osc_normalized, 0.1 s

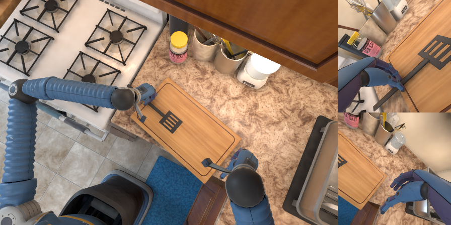R 624 -384 281, -26 2 -97, 93 -26 -26, 56, tips 15 5 144, 23 77 142, 6 77 142, -10 78 137. L 743 23 38, -9 2 -100, -96 26 9, 11, tips 15 -28 144, 23 -55 142, 6 -54 142, -10 -51 138. Camera 563 -197 1049, 17 10 -98, 46 -89 -1

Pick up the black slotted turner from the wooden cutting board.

[0.000, 0.000, 0.000, 0.000, 0.000, 0.000, 0.02, 0.000, 0.000, 0.000, 0.000, 0.000, 0.000, 0.000, 0.000, 0.000, 0.000, 0.000, 0.000, 0.000, 0.000, 0.000, 0.000, 0.000, 0.000, 1.00, 0.000, -0.010, 0.000, 0.000, 0.000, 0.000, 0.000, 0.000, 0.000, 0.000, 0.000, 0.000]
